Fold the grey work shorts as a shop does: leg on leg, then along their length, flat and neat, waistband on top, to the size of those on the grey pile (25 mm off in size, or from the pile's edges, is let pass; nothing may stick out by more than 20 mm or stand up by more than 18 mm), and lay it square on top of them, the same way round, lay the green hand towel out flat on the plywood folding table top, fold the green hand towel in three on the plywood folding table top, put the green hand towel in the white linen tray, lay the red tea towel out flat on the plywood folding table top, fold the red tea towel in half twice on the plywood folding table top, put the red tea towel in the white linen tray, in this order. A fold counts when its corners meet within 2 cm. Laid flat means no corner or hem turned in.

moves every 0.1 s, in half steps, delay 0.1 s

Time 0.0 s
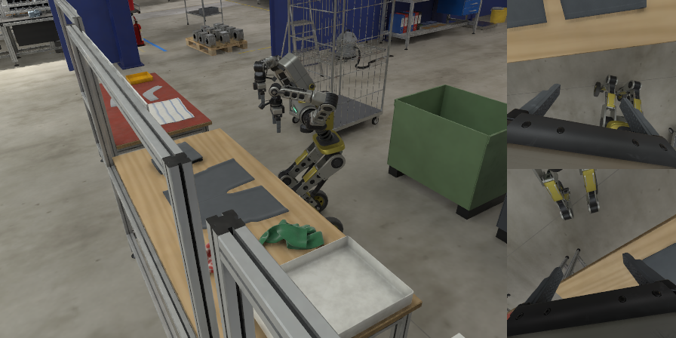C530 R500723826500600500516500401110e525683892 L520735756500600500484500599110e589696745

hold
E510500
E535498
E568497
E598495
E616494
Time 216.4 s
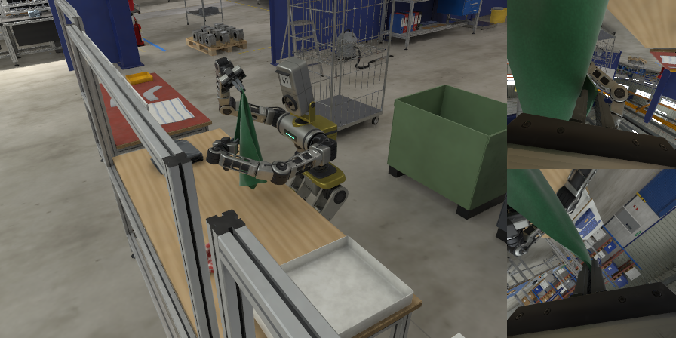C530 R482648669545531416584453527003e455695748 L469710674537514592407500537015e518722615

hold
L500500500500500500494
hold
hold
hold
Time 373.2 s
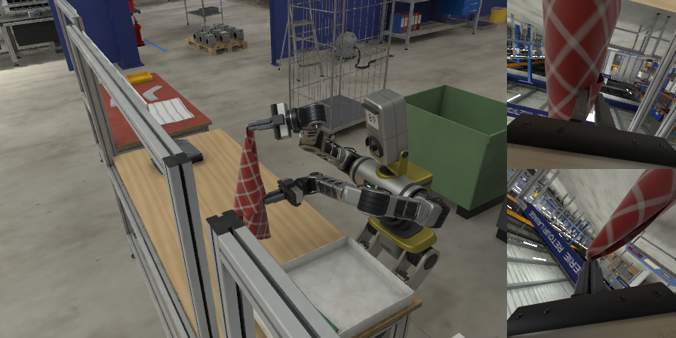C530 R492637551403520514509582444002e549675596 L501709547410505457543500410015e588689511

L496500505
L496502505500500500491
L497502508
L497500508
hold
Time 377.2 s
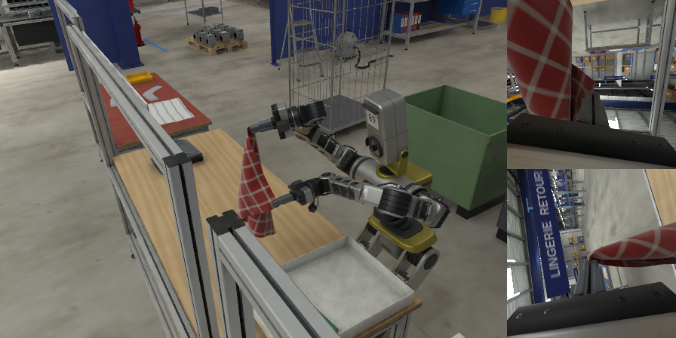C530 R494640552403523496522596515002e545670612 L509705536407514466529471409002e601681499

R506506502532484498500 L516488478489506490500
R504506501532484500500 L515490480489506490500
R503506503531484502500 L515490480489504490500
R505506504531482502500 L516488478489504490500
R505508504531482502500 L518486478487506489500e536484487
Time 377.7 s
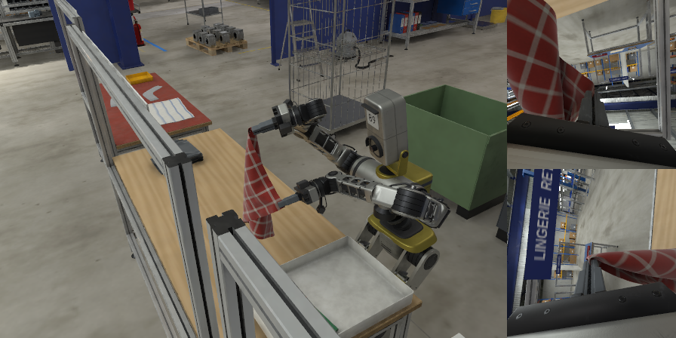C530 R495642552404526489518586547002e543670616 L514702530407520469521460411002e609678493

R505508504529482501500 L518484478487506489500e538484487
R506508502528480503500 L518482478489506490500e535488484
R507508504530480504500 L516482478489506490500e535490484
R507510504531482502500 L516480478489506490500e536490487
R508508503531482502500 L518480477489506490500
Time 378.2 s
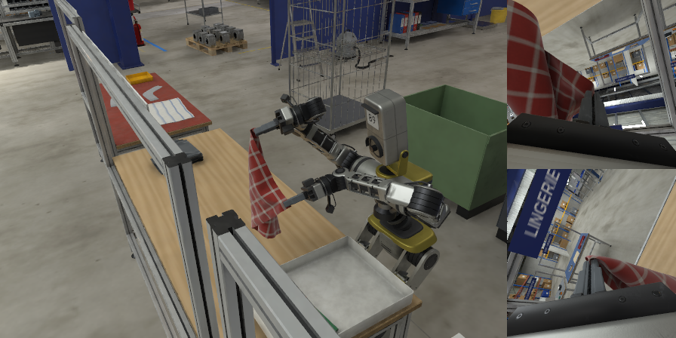C530 R497644554406528479505569572002e541671623 L519698524408525472512448415002e618674489

R506508502529482501500 L516480478489506490500
R503506503516490501500 L509488486
hold
L500500500
R498500499500500500500
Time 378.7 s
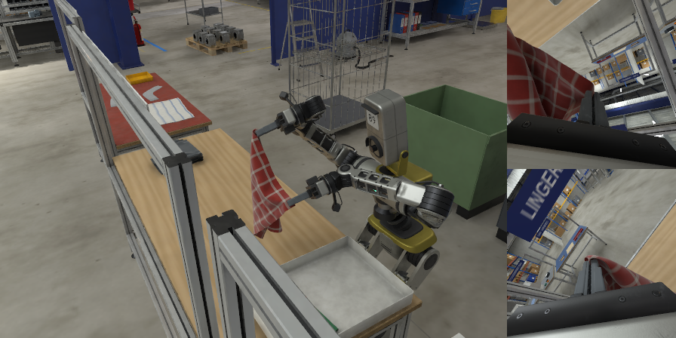C530 R498646554408531475496556582002e540671626 L521694520408529473506442418002e625673486

hold
R502502501508496501500 L504496495496502499500
R506506502520488503500 L511486485492504493500
R507510504528482503500 L518478478489504490500
R507510504531482502500 L518476478487506489500
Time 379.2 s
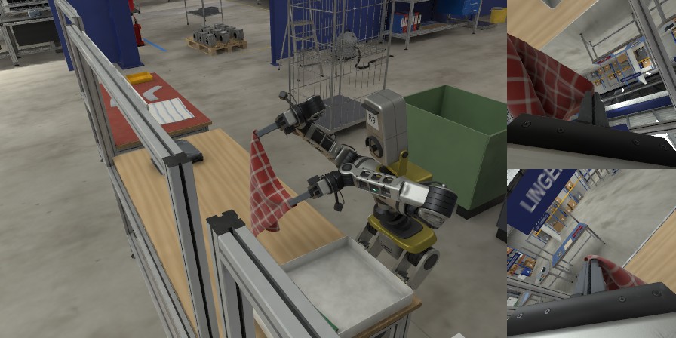C530 R498647554409532473491548587002e540671627 L523692518409531473503439421002e627673486

R508510503531482502500 L515476480487506489500
R508510503531482502500 L516476478489506490500
R505510504531480502500 L517476480489506490500
R505510504531480502500 L516476482489506490500e525492500
R505510504528482503500 L515476482487506489500
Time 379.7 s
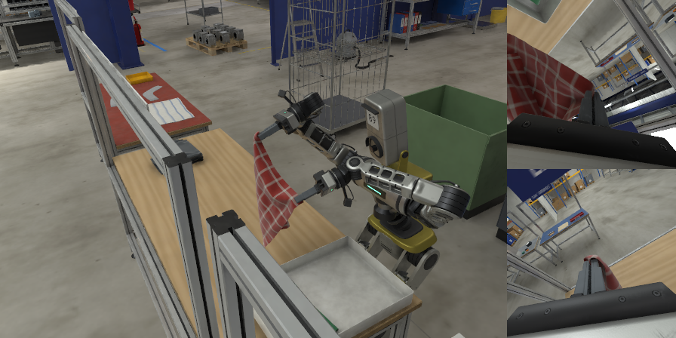C530 R500650555414540467473520594002e540671630 L528686512410537475492430429002e634672484

R507508504528482505500 L515478482487506489500
R506510502530480506500 L513480481489506490500
R506510502527478507500 L512478483489506490500
R506510502527476509500 L514478484487504489500
R505510504527476509500 L513478485487504489500
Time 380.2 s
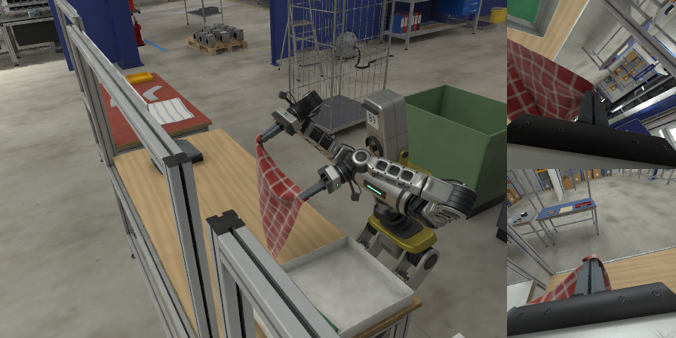C530 R502652556419544463455492589002e539672633 L531680507413542475480424438002e639671483

R504510501527478509500 L511476485489506490500
R504510499526478511500 L511476485489506490500
R506510502524476510500 L511476485487506489500
R505508504525476508500 L513476485487506489500
R504510501527478509500 L513476487489506490500
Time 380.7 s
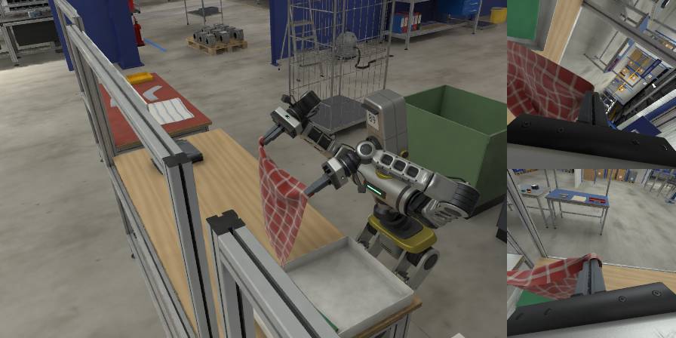C530 R503655557423547456439467572002e537674637 L535673503416548474469420449002e640670484

R504510499527478509500 L511476485489506490500
R506510502527478509500 L509476484487506489500
R503510503527478509500 L511476487487506489500
R504510501527476509500 L510474489489506490500
R504510499526476511500 L510474489489506490500
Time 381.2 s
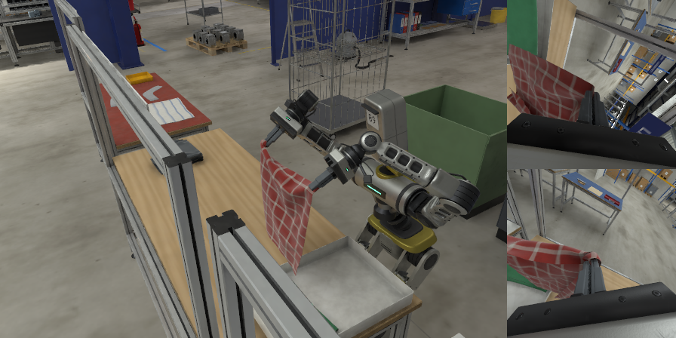C530 R504658557429552453430446546002e537675638 L538666499420553473458418461002e641669485

R506510500524478510500 L510474489487506489500
R506510502525478508500 L510474489486504491500
R504508501521482507500 L507480492490504492500
hold
L501498498
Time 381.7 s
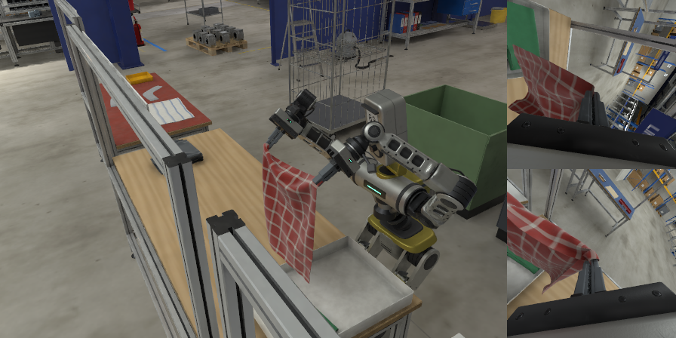C530 R506660557434557451428433519002e536675639 L540660497423557472450418472002e639667488

hold
hold
E502501
E515513
E536530
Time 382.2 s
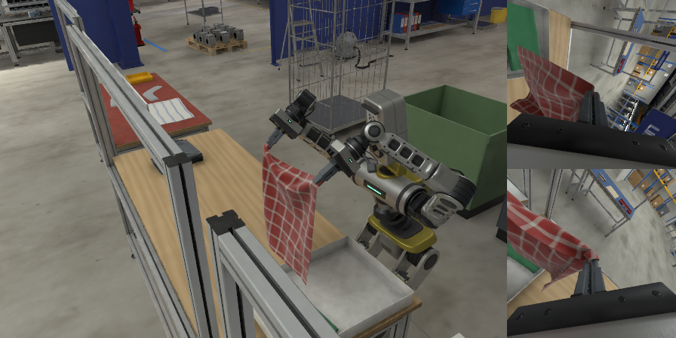C530 R506660557434557452428433519002e536675639 L540660497423557472450418472002e639667488

E549541
E543536
hold
hold
hold
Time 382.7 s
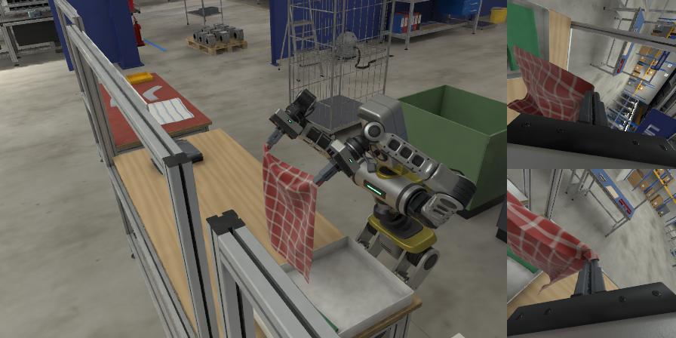C530 R506660557434557452428433519002e536675639 L540660497423557472450418471002e639667488

hold
hold
hold
hold
hold
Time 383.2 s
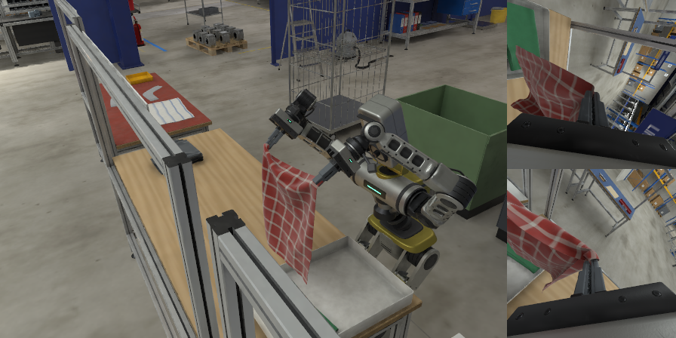C530 R506660557434557452428433519002e536675639 L540660497423557472450418471002e639667488

hold
hold
R499500502510490506500 L501500498
R498500503521482512500 L502500497501500498500
R498500503522480513500e505494503
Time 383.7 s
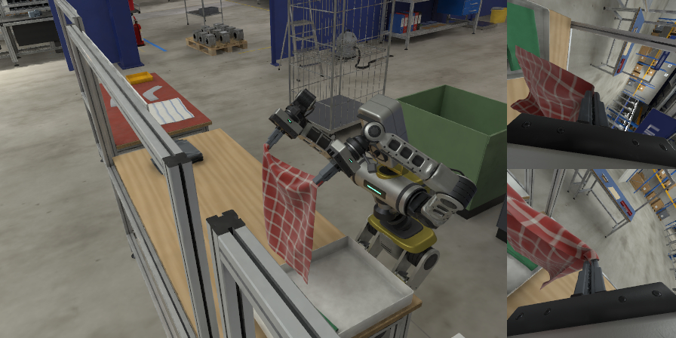C530 R506660557434557451429431515002e536675639 L540660496423557472450418471002e639667488

R499500502522480513500 L501500498501500498500
R498498503522482513500 L502500497
R498500503523482511500 L502500497501500498500
R498500503523480511500
R498500503521480512500 L501500498501500498500
